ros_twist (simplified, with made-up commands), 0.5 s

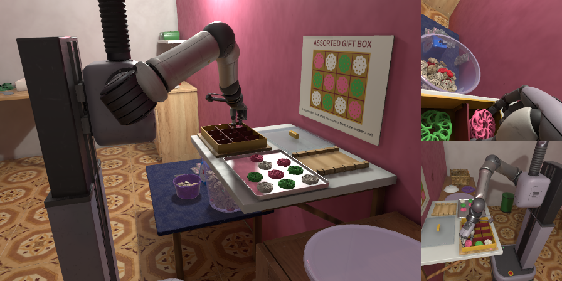R 452 259 35, 0 0 -100, 66 75 0, 26, tips 12 12 105, 12 66 105, 5 36 58, -8 35 51. Base. Camera 102 -879 382, 20 93 -32, 97 -22 -4

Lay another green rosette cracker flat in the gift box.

twist: {linear: {x: -0.002, y: -0.010, z: 0.045}, angular: {x: 0.00, y: 0.00, z: 0.00}}
gripper: {position: 0.030}
thumb: {thumb_x: 0.000, thumb_y: -0.005, thumb_z: 0.000}
index: {index_x: 0.000, index_y: 0.004, index_z: 0.000}
middle: {middle_x: 0.000, middle_y: 0.000, middle_z: 0.000}
ring: {ring_x: 0.000, ring_y: 0.000, ring_z: 0.002}
cmd_vel: {linear: {x: 0.000, y: 0.000}, angular: {z: 0.000}}
